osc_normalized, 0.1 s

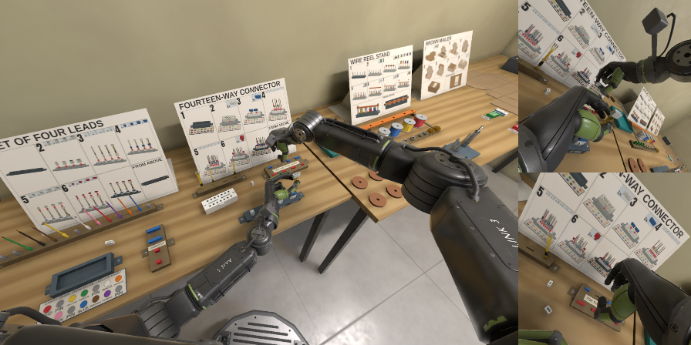R 643 2 908, 2 4 -100, 84 54 4, 15, tips 17 25 107, 17 65 108, 6 43 74, -10 40 66, -22 39 59. L 530 -58 909, 62 -78 -4, -78 -62 -4, 12, tips 15 -33 124, 24 -60 125, 6 -60 125, -10 -41 66, -21 -39 59. Base. Head 6 49. Camera 102 8 1426, 65 7 -75, 10 -99 0

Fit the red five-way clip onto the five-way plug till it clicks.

[-0.034, -0.001, -0.105, -0.008, 0.019, 0.000, 0.82, 0.000, 0.000, 0.000, 0.007, -0.008, 0.000, 0.000, 0.000, 0.000, 0.000, 0.000, 0.000, 0.000, 0.000, 0.000, 0.000, 0.000, 0.000, 0.000, 0.000, 0.000, 0.76, 0.000, 0.000, 0.000, 0.000, 0.000, 0.000, 0.000, 0.000, 0.000, 0.000, 0.000, 0.000, 0.000, 0.000, 0.000, 0.000, 0.000, 0.000, 0.000, 0.000]
